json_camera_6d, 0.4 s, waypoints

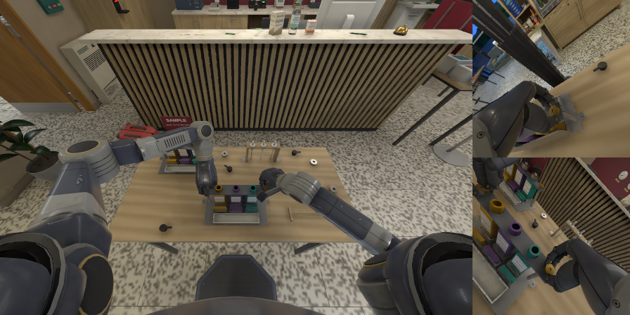R 122 125 641, -1 61 79, -32 -75 57, 14, tips 13 31 124, 25 58 125, 7 61 125, -10 43 56, -22 42 51. L -125 123 642, 0 61 79, -10 -79 61, 15, tips 17 -32 124, 23 -63 125, 5 -60 124, -10 -43 56, -22 -42 51. Base. Head 0 52. Camera 725, 0 -61 -79
{"right": {"position": [0.122, 0.125, 0.641], "rotation": [-0.946, 0.249, -0.206, -0.323, -0.752, 0.574], "gripper": 0.014, "thumb": [0.013, 0.031, 0.124], "index": [0.025, 0.058, 0.125], "middle": [0.007, 0.061, 0.125], "ring": [-0.010, 0.043, 0.056], "little": [-0.022, 0.042, 0.051]}, "left": {"position": [-0.125, 0.123, 0.642], "rotation": [-0.995, 0.078, -0.056, -0.095, -0.785, 0.612], "gripper": 0.015, "thumb": [0.017, -0.032, 0.124], "index": [0.023, -0.063, 0.125], "middle": [0.005, -0.060, 0.124], "ring": [-0.010, -0.043, 0.056], "little": [-0.022, -0.042, 0.051]}, "base": [0.000, 0.000, 0.000], "head": [0.001, 0.907]}

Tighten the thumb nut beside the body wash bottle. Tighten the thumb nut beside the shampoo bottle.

{"right": {"position": [0.123, 0.123, 0.641], "rotation": [-0.996, 0.068, -0.054, -0.087, -0.790, 0.608], "gripper": 0.000, "thumb": [0.020, 0.063, 0.110], "index": [0.021, 0.045, 0.119], "middle": [0.006, 0.048, 0.118], "ring": [-0.010, 0.043, 0.056], "little": [-0.021, 0.041, 0.052]}, "left": {"position": [-0.126, 0.124, 0.641], "rotation": [-0.993, 0.090, -0.069, -0.114, -0.785, 0.610], "gripper": 0.001, "thumb": [0.017, -0.037, 0.123], "index": [0.023, -0.061, 0.124], "middle": [0.005, -0.058, 0.123], "ring": [-0.010, -0.043, 0.056], "little": [-0.021, -0.041, 0.051]}, "base": [0.000, 0.000, 0.000], "head": [0.001, 0.907]}
